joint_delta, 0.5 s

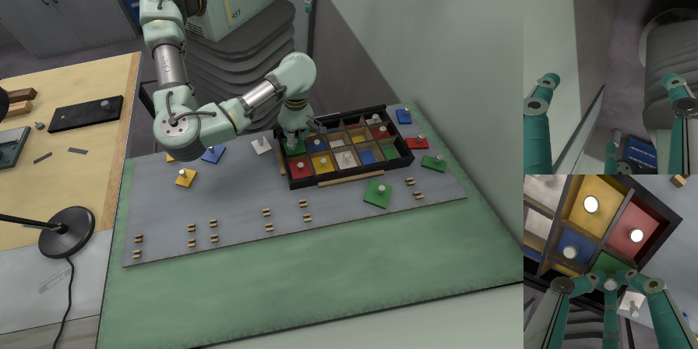R joints 71 41 -80 120 -142 116 -13, 412 -171 92, -1 0 -100, -62 -78 1, 15, tips 0 -16 146, 13 7 147, -13 7 146. L joints 158 12 -131 131 -60 85 -41, 264 158 353, -12 39 -92, 4 -92 -39, 142, tips 0 82 147, 71 -41 147, -71 -41 147. Torso joints 383. Base. Camera 690 -552 679, -41 33 -85, 75 65 -11

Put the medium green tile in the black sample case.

R483500494493489484503485t500509496i489492493m510493494 B500500500
